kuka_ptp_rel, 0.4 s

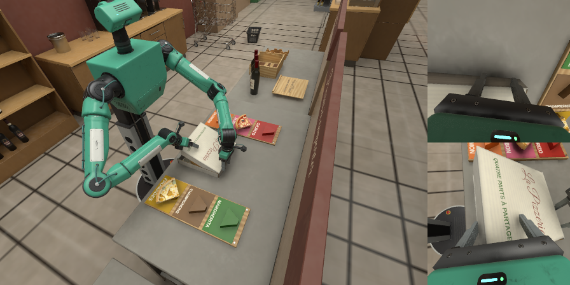R joints 39 49 -75 131 -134 55 -15, 386 -64 118, 18 58 -80, 98 -1 21, 92. L joints 56 7 -75 69 -120 78 57, 616 -65 43, 0 -17 -99, -1 -99 17, 56. Torso joints 790. Base. Camera 916 -741 984, -34 62 -71, 90 43 -5

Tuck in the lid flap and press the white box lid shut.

R: PTP_REL {A1 0.16, A2 -0.41, A3 -0.08, A4 -1.07, A5 1.25, A6 0.07, A7 -0.16}
R: GRIP(90.1)
L: PTP_REL {A1 0.01, A2 -0.02, A3 0.01, A4 -0.07, A5 0.03, A6 -0.01, A7 -0.05}
L: GRIP(56.3)
